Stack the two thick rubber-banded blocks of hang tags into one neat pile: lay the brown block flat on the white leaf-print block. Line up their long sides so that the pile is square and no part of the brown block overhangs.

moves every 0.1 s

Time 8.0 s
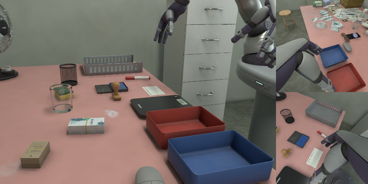C520 R527530522476588459468532589106t516488636i528615637m505616638r482616634 L572526411444583509478475594106t517512636i528385637m506384638r482384634

Lt504500500i500497499m500496500r500497499
Lt516495500i501494497m500486496r499487495
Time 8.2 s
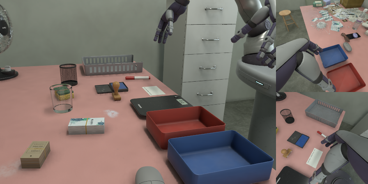C520 R527530522476588459468532589106t516488636i528615637m505616638r482616634 L572526411444583509478475594106t519512636i529383637m505382638r482382633

Lt515484503i501495498r499487495
Lt511471504i501494498m500486496r499487494
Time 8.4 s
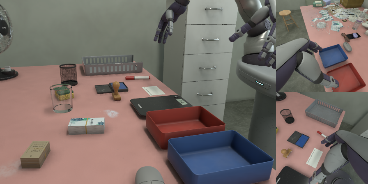C520 R527530522476588459468532589106t516488636i528615637m505616638r482616634 L572526411444583509478475594106t531502638i529380635m506372634r481372629

Lt506469502i501491496m500487495r499488494
Lt507467498i501494497m500489496r499488493
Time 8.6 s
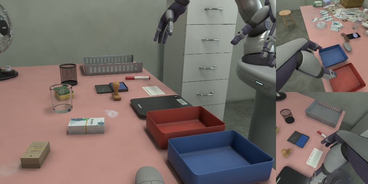C520 R527530522476588459468532589106t516488636i528615637m506616638r482616634 L572526411444583509478475594096t535480639i530374633m506363632r480364625

Lt508468493i501495497m500491496r499488492
Lt506469490i501495497m500494497r499489492
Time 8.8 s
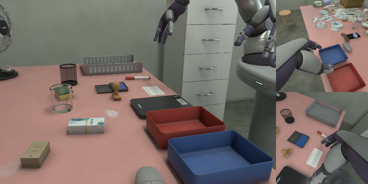C520 R527530522476588459468532589106t516488636i528615637m505616638r482616634 L572526411444583509478475594079t540460635i530372631m505358629r480356620

Lt503470488i501493496m500495498r499489492
Lt501473486i501491495m500496499r499492494
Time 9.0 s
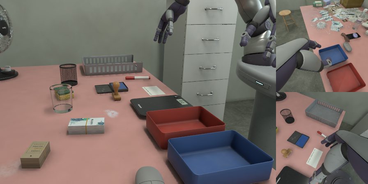C520 R527530522476588459468532589106t516488636i528615637m506616638r482616634 L572526411444583509478475594064t542441628i530367628m506355628r479349615

Lt500475484i501492495m500497499r499494495
Lt502480483i501494496m500496499r499495495
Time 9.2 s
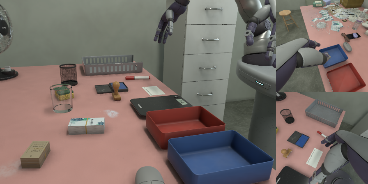C520 R527530522476588459468532589106t516488636i528615637m506616638r482616634 L572526411444583509478475594052t543425617i531361625m506353628r478346612

Lt508486484i501495496m500496498r499495495
Lt509492488i501495496m500496498
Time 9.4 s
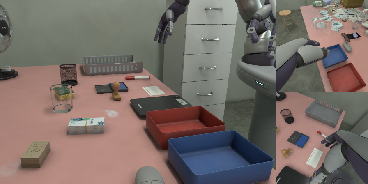C520 R527530522476588459468532589106t516488636i528615637m505616638r482616634 L572526411444583509478475594046t549416607i531358623m506350626r478343609

L493502499500501500500t509494489i501496496m500496498r500497498
L482505497499502500500t508495489i501496496r500498498
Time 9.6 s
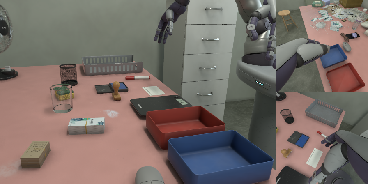C520 R527530522476588459468532589106t516488636i528615637m506616638r482616634 L570527411445583509479476595045t555413601i532355620m506347625r478341608

L469509496496505500500t508495490i501496496m500497498r500498498
L459512495493509500500t507495490i501496496m500496498
